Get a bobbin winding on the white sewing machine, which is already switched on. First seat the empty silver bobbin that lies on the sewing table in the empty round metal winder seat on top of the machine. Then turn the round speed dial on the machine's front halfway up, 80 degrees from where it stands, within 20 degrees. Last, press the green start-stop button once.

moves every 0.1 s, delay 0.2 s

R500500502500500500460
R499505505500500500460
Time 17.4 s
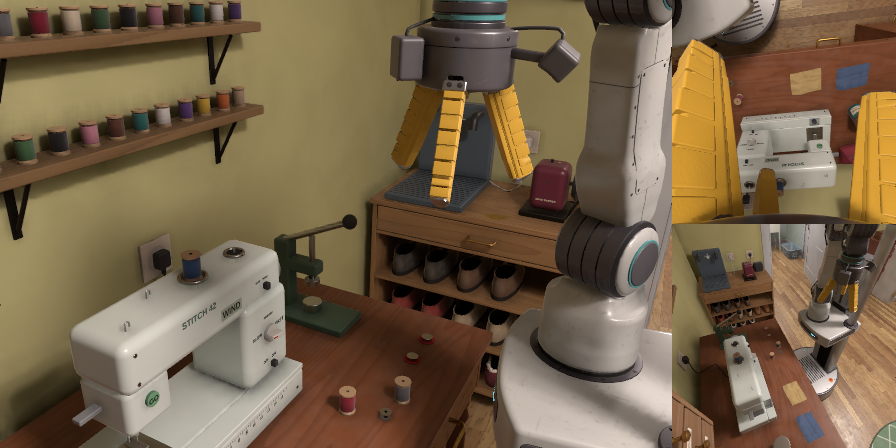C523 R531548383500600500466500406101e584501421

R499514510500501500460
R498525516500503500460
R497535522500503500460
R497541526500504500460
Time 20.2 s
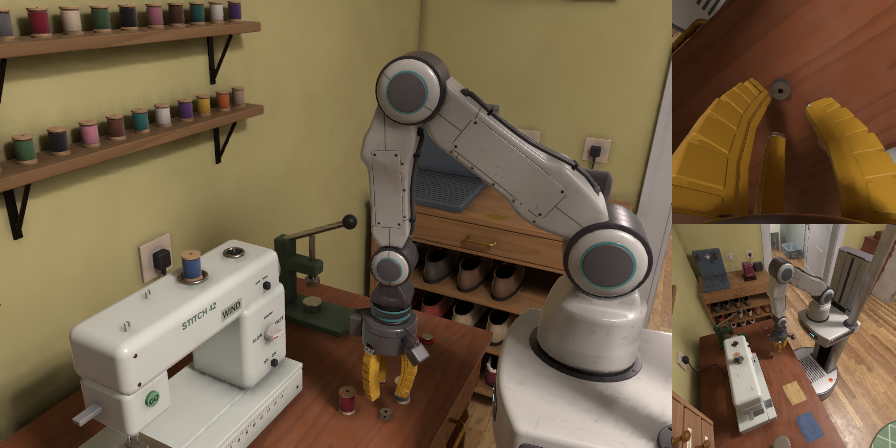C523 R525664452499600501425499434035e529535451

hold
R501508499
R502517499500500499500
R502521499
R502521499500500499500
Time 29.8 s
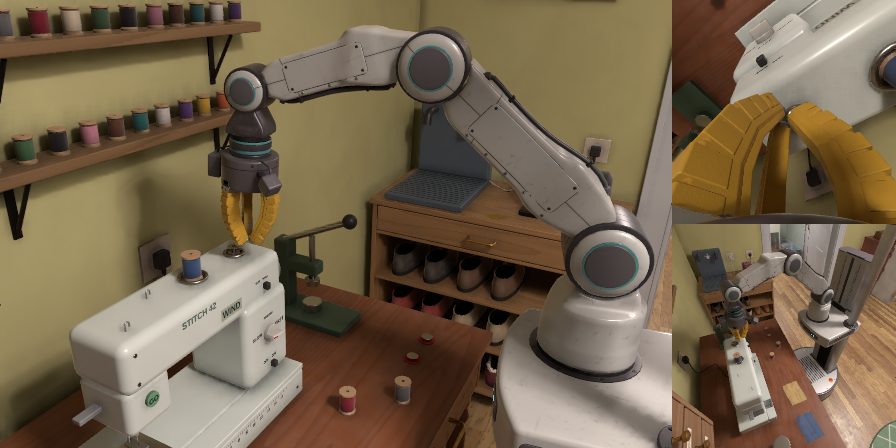C523 R469600464492600502427496432009e535527446

R529513485502501510500
R529518486502502512500
R527525488502503514500
R522531491502503516500
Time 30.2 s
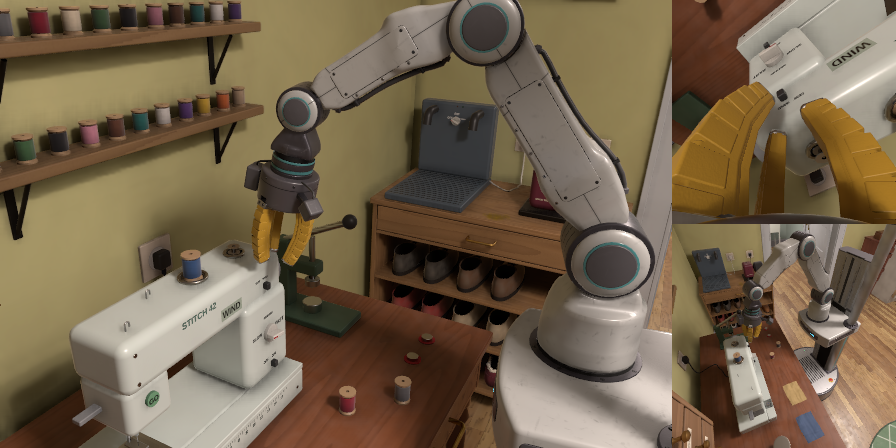C523 R480604458477597506428487432028e549515440

R516534494502503517500
R511536498502504517500
R506538501501505517500
R503537503501505516500
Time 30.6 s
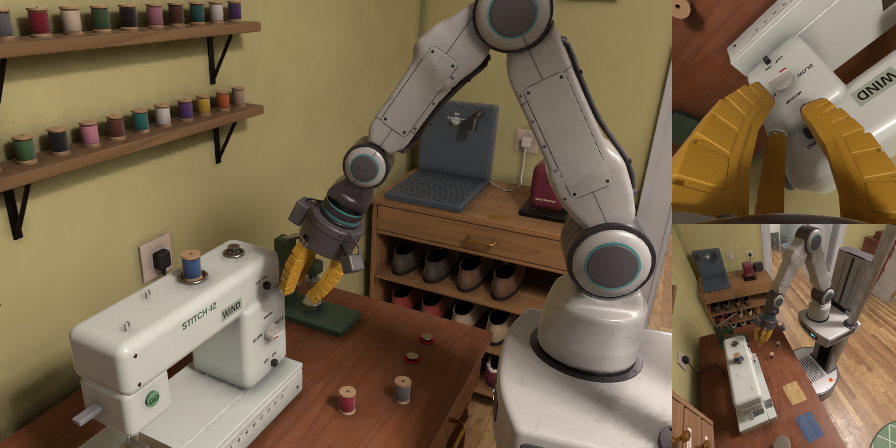C523 R489618454455589511429472435028e555510438

R501536503501504516500
R501530503501503514500
R500521503501502510500
R499512503501501506500
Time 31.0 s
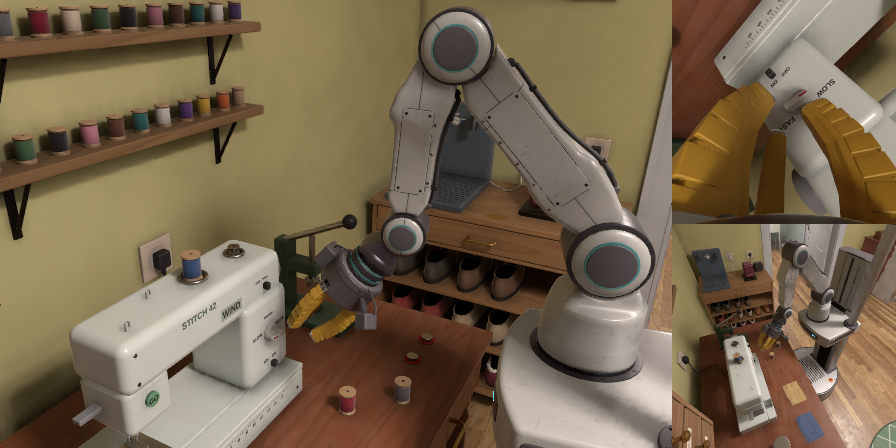C523 R491635455436576516433457440028e541521442

R500505501500501503500
hold
hold
hold
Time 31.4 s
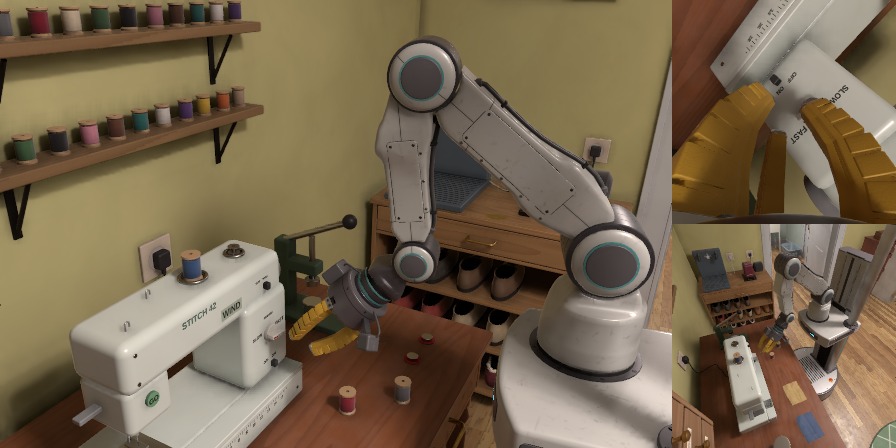C523 R491639455431570518436452441028e532530445

R496500502501500503504
R492500503502500506500
R489501504503500510500
R489501504503500514500
R491501503504500516500
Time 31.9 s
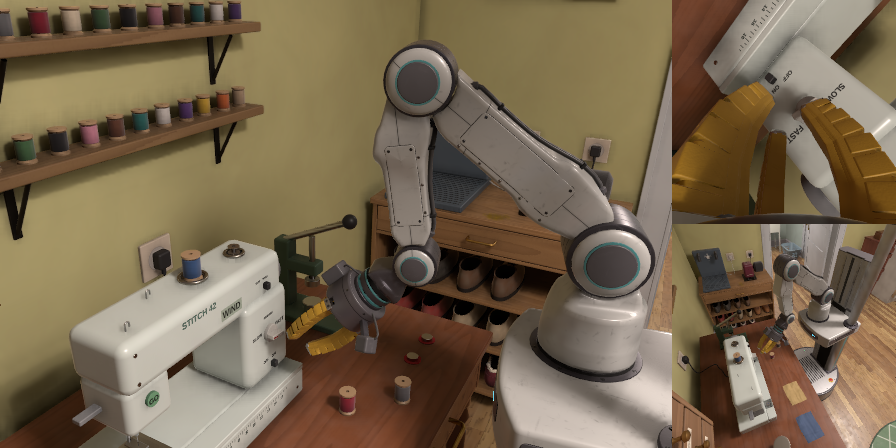C523 R489639456428567519438450440028e530532445

R492500503504500516500
R493500502504500516500
R494500502504500517500
R495499502504500516500
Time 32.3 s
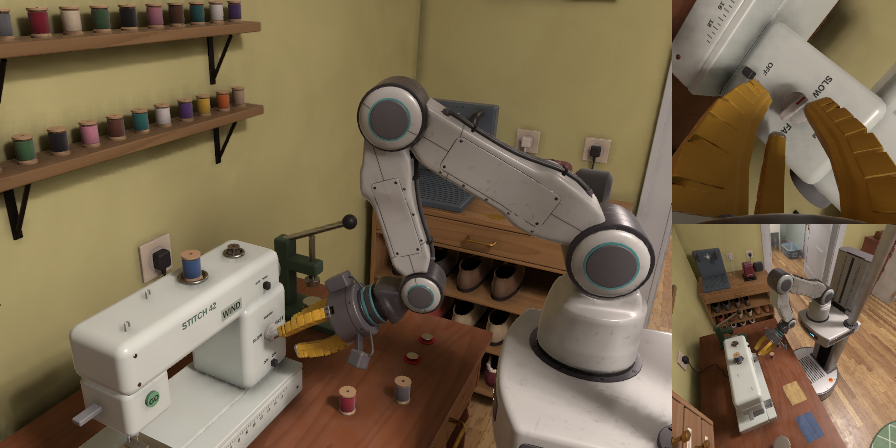C523 R485639457415548522450441437034e521545447

R495499502504500514500
R496499502503500511500
R496500502502500508500
R494501502501500506500
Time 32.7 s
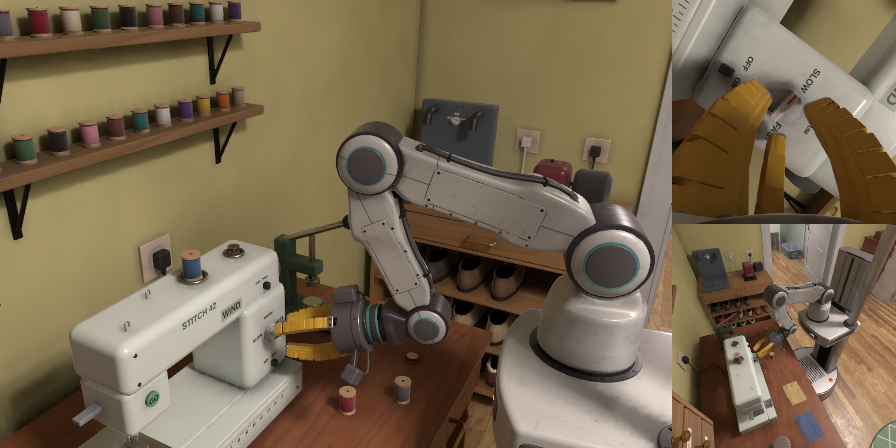C523 R482639457407526524464435433034e515562449

R491501503501500504476
R493501503501500502500
R496501502500500501500
R499500501497500501500
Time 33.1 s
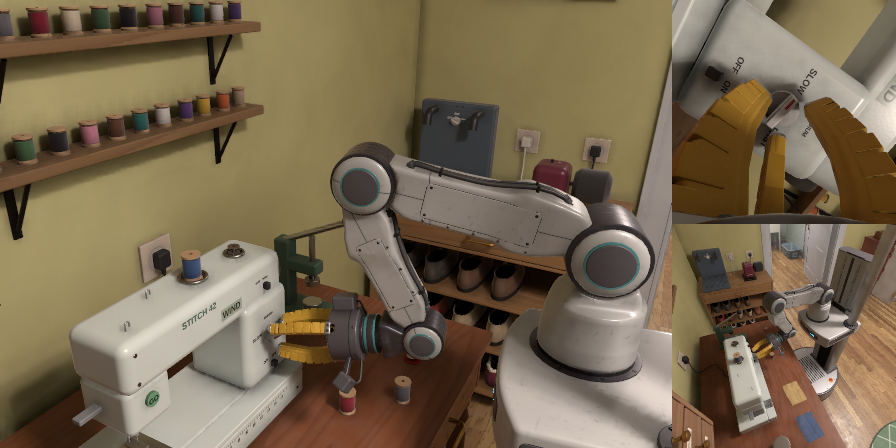C523 R479640458405516525471433431034e514568449

R500500501494501501500
R500500500491501502500
R500501499489501503500
R499501499487502503500
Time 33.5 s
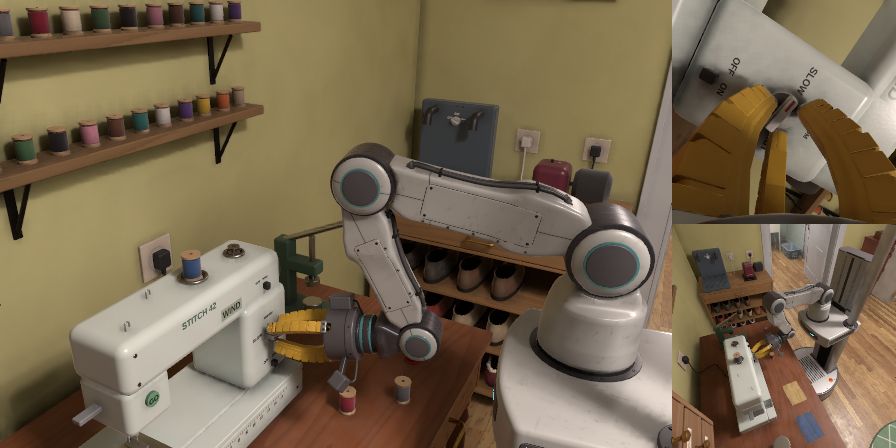C523 R478639459404515525471430434020e514568450

R499501499484502504500
R499501499482502504500
R499500498482502504504
R499500498483502504500
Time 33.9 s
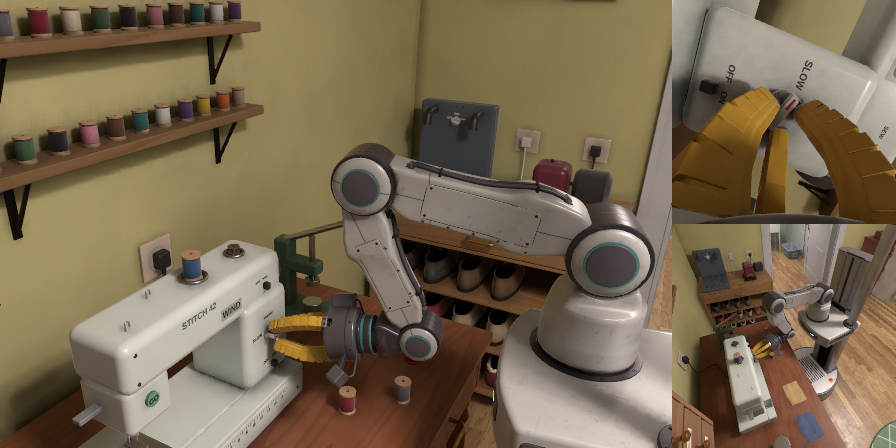C523 R478640459404515525474417450017e514569450

R499500498483502505500
R498499499482503505500
R498499499482503505500
R498499499483502505500
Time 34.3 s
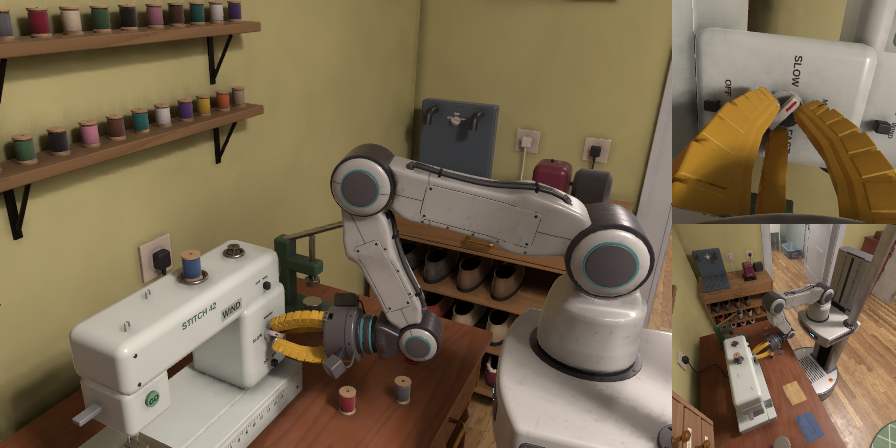C523 R478640460405515526478406474016e514569450

R498499499483502505500
R499499499482502504500
R499499499482503504500
R499499499482503504500
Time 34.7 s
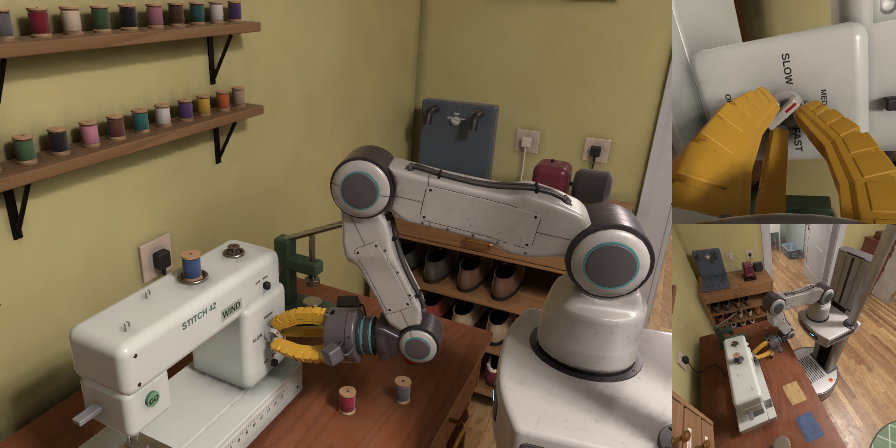C523 R478641460404515526485401500016e514569450

R499499499482503505500
R499499499482503505500
R499499499482502504500
R499499500482502504500
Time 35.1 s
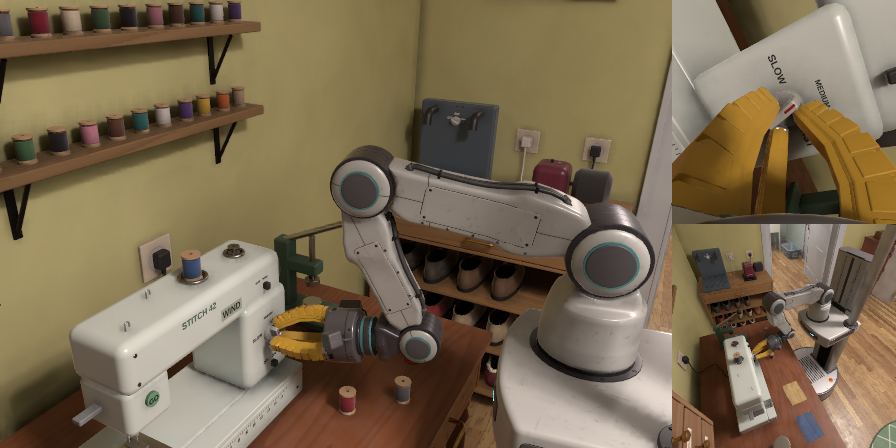C523 R478641459405515526492404527016e514569450

R499499500484502504517
R501499499490501503500
R502498499
hold
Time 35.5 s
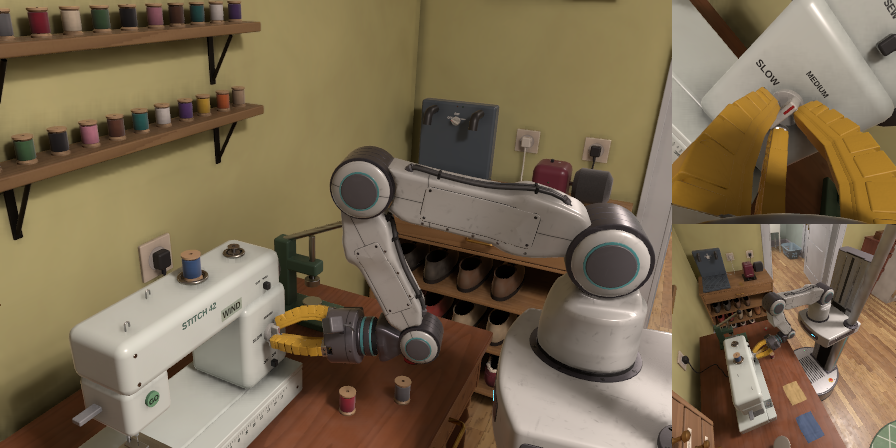C523 R479641459405515525499414550015e513570450

hold
hold
hold
hold
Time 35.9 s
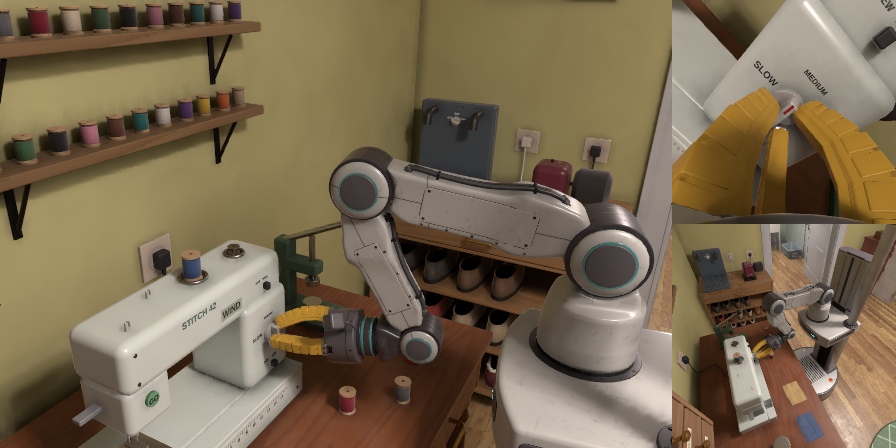C523 R479641459404515525501415553015e513570450

R501500500
hold
hold
hold
